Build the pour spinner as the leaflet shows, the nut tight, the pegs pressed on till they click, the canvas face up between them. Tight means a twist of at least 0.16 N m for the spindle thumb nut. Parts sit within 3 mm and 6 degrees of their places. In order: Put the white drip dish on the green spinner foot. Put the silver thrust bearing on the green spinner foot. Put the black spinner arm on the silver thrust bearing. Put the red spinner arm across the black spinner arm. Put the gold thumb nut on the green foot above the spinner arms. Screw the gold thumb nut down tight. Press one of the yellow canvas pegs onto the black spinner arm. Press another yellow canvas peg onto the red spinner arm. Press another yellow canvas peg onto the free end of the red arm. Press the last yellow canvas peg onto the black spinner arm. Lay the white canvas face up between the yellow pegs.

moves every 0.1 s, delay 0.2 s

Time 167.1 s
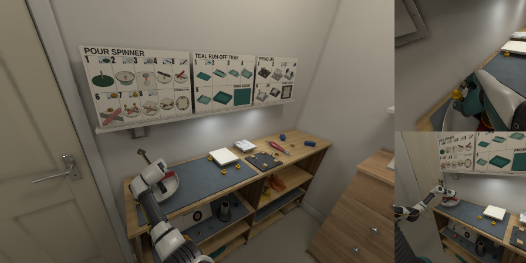C526 R441633401438568540553500584011t518528624i516565625m506545563r490543556l478542551e495625294 E462524

hold
hold
R499500498498500500500
R499493498497500501500
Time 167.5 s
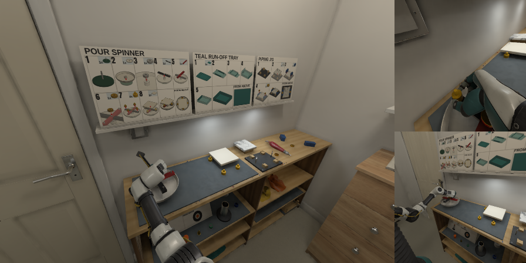C526 R440635401439567541553497584011t518529624i516565625m506545563r490543556l478542551e495626293 E462524

R500489498500500504500t497521493i503477492
R501487497505500507500
R501490497505500506500
Rt502522493
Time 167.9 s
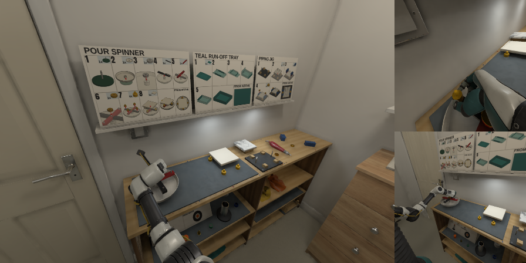C526 R440633401437567540554500584011t516528624i516565625m506545563r490543556l478542551e495625293 E462524

R500496499501500501500
hold
Rt504522493
Rt502511497i500488496
Rt500501500i500501500
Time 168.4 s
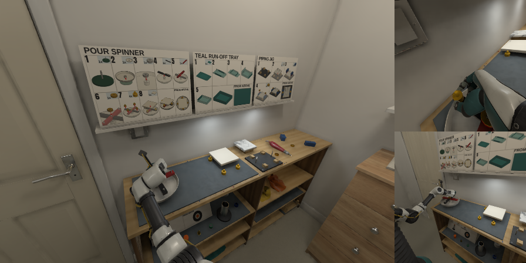C526 R441631400434562543554499584012t513528624i517565625m506545563r490543556l478542551e496627292 E462524

Rt500498500i500502500
Rt500496500i501504500
Rt501492500i500508500m500499503r500499502l500499501
Rt502493500i499508500m500500506r500497503l501497503
Ri498505500m500500506r500499505l500499504
Ri498501500m500500506r500499503l501498504
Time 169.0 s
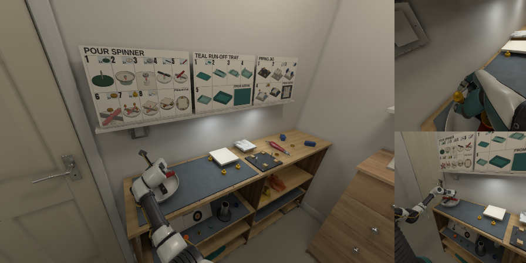C526 R441631401434561543554499584021t513522624i518572626m506544564r490542557l478542551e496627292 E462524

R501497498m500499505r500500502l500499506
R503493496m500499504r499500504
R508489494m500500503
R512485492
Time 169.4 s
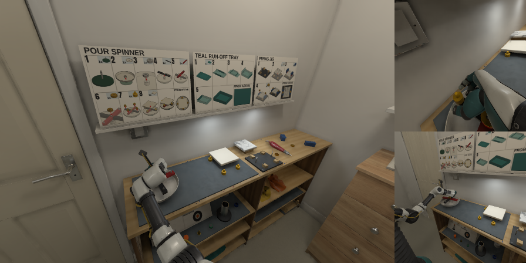C526 R441630400434561543554499584025t514519624i515574626m506544572r490541561l479539557e496627292 E462524

R523483495500502500500r500500502
R538483501500505500500
R551488507500507500500
R556492510501509501500r500499501
